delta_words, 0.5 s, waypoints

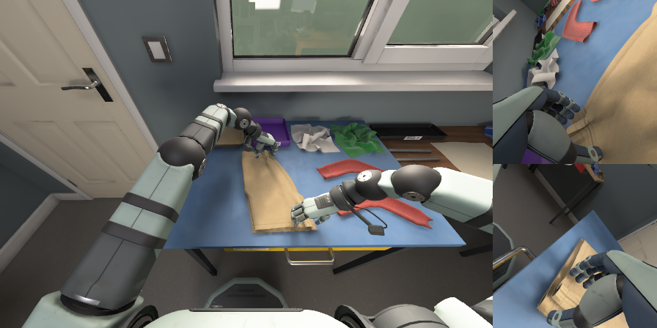R 181 484 192, -5 100 -2, -100 -5 -2, 53, tips 12 7 104, 18 72 105, 4 72 105, -11 72 102. L 76 480 471, -1 100 0, -97 -1 -26, 53, tips 12 -6 104, 17 -72 105, 3 -72 105, -10 -72 102. Base. Head 0 49. Camera 1329, 0 75 66, 100 0 0

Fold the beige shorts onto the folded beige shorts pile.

R right 1 up 1 tipright 1 open 1t501499500i500499500m500500500r500500500 L right 2 ccw 1 close 1t500500500i500500500m500500500r500501500 B500500500
